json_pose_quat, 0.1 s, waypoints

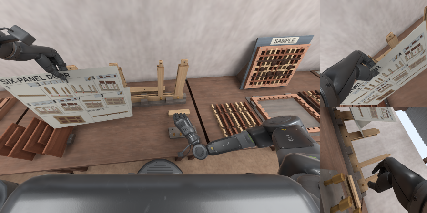R 382 -109 111, 88 2 -47, 34 67 66, 15, tips 15 26 125, 15 68 126, 6 44 74, -10 40 66, -22 40 59. L 394 371 410, 0 0 -100, -100 -2 0, 0, tips 16 -40 125, 22 -54 125, 6 -51 125, -12 -49 121, -28 -51 109. Base. Head 0 55. Camera 63 1 676, 57 0 -82, 0 -100 0
{"right": {"position": [0.382, -0.109, 0.111], "rotation": [0.468, 0.346, 0.783, 0.218], "gripper": 0.015, "thumb": [0.015, 0.026, 0.125], "index": [0.015, 0.068, 0.126], "middle": [0.006, 0.044, 0.074], "ring": [-0.010, 0.040, 0.066], "little": [-0.022, 0.040, 0.059]}, "left": {"position": [0.394, 0.371, 0.410], "rotation": [0.003, 0.713, -0.701, 0.000], "gripper": 0.000, "thumb": [0.016, -0.040, 0.125], "index": [0.022, -0.054, 0.125], "middle": [0.006, -0.051, 0.125], "ring": [-0.012, -0.049, 0.121], "little": [-0.028, -0.051, 0.109]}, "base": [0.000, 0.000, 0.000], "head": [-0.001, 0.958]}

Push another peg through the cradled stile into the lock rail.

{"right": {"position": [0.355, -0.104, 0.118], "rotation": [0.499, 0.246, 0.813, 0.174], "middle": [0.006, 0.043, 0.074]}, "left": {"position": [0.394, 0.371, 0.411], "rotation": [0.010, 0.712, -0.702, 0.000], "thumb": [0.016, -0.065, 0.113], "index": [0.020, -0.039, 0.119], "middle": [0.005, -0.041, 0.119], "ring": [-0.012, -0.046, 0.119], "little": [-0.027, -0.051, 0.109]}, "head": [0.000, 0.949]}
